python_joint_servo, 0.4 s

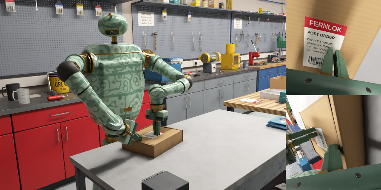R joints 98 36 -146 98 -154 -38 140, 381 -110 78, -15 81 -57, 11 -56 -82, 0. L joints 67 16 -88 101 95 -105 38, 385 5 77, 3 -5 -100, 98 19 2, 5. Torso joints 382. Base. Camera 1315 -855 525, -75 63 -19, 65 76 -4
right.servo_j([1.713, 0.632, -2.556, 1.708, -2.694, -0.655, 2.444])
right.gripper.move(0.000)
left.servo_j([1.177, 0.277, -1.530, 1.757, 1.652, -1.829, 0.664])
left.gripper.move(0.005)
torso.move(0.382)
base.move(0.000, 0.000, 0.000)

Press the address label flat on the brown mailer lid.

right.servo_j([1.712, 0.628, -2.560, 1.706, -2.696, -0.650, 2.445])
left.servo_j([1.172, 0.353, -1.534, 1.823, 1.649, -1.826, 0.658])
left.gripper.move(0.008)
